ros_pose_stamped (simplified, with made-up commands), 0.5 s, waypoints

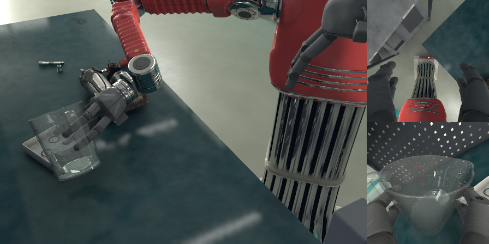R 524 -546 132, 82 -47 -33, -57 -63 -53, 113, tips 18 -62 147, 18 67 147, -18 61 147, -18 -60 147. L 506 -24 353, 0 0 -100, 0 -100 0, 126, tips 18 74 147, 18 -74 147, -18 -74 147, -18 74 147. Camera 1117 -102 685, -77 -23 -59, -29 96 0
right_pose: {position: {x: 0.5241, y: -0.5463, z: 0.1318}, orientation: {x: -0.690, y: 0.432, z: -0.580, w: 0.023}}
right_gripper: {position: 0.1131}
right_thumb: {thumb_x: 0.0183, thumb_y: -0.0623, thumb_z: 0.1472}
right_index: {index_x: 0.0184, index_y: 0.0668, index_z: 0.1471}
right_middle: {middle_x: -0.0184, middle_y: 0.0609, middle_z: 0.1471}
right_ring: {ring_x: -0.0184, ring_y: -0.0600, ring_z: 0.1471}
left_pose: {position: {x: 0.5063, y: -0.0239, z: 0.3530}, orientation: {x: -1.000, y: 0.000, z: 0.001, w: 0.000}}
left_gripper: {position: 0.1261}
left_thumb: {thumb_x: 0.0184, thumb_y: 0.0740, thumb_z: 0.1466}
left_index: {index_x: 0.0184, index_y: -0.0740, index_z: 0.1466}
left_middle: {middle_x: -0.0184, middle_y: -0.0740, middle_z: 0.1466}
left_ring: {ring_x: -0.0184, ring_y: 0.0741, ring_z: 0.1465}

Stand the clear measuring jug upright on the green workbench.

right_pose: {position: {x: 0.5437, y: -0.5310, z: 0.1365}, orientation: {x: -0.757, y: 0.303, z: -0.571, w: -0.095}}
right_gripper: {position: 0.0983}
right_thumb: {thumb_x: 0.0184, thumb_y: -0.0364, thumb_z: 0.1488}
right_index: {index_x: 0.0174, index_y: 0.0229, index_z: 0.1481}
right_middle: {middle_x: -0.0194, middle_y: 0.0179, middle_z: 0.1451}
right_ring: {ring_x: -0.0194, ring_y: -0.0200, ring_z: 0.1452}
left_pose: {position: {x: 0.5063, y: -0.0237, z: 0.3526}, orientation: {x: -1.000, y: 0.000, z: 0.001, w: 0.000}}
